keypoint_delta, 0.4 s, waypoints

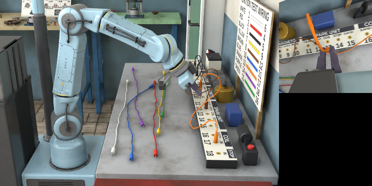R 195 478 1189, 65 76 -4, -6 0 -100, 10. Base. Camera 597, 0 38 93, 100 1 0

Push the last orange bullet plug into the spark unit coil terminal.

R527540500501498490503498510 B500499500
